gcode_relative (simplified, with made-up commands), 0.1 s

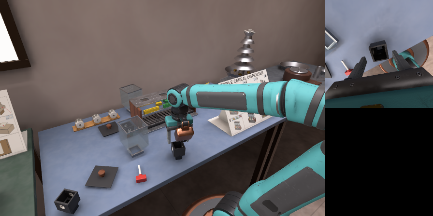R 375 -10 107, 0 0 -100, -58 -82 0, 74. Base. Camera -47 526 668, 60 -62 -50, -72 -69 -1

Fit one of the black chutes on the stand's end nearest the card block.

G91 G1 X-0.1 Y0.0 Z-6.0 A0.0 B0.0 C0.5 S73.9
